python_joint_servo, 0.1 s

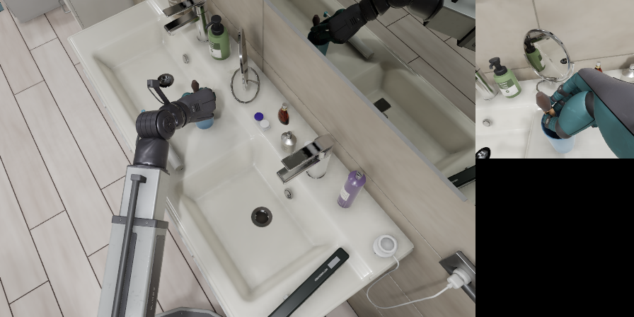R joints 1 105 87 155 54 -90, 781 -58 127, 67 26 -70, 35 -94 -1, 13, tips 15 32 122, 24 60 122, 7 60 124, -8 28 64, -17 31 57. Torso joints 518. Camera 166 -280 985, 44 10 -89, 10 -99 -6
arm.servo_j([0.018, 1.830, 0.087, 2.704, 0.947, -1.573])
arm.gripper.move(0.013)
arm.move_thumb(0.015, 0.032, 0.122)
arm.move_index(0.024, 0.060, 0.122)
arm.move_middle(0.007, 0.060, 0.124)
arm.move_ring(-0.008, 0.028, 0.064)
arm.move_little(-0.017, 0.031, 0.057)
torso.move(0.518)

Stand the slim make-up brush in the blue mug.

arm.servo_j([0.020, 1.821, 0.085, 2.703, 0.940, -1.571])
arm.gripper.move(0.000)
arm.move_thumb(0.015, 0.037, 0.121)
arm.move_index(0.023, 0.058, 0.122)
arm.move_middle(0.006, 0.056, 0.122)
arm.move_ring(-0.008, 0.028, 0.063)
arm.move_little(-0.017, 0.032, 0.057)
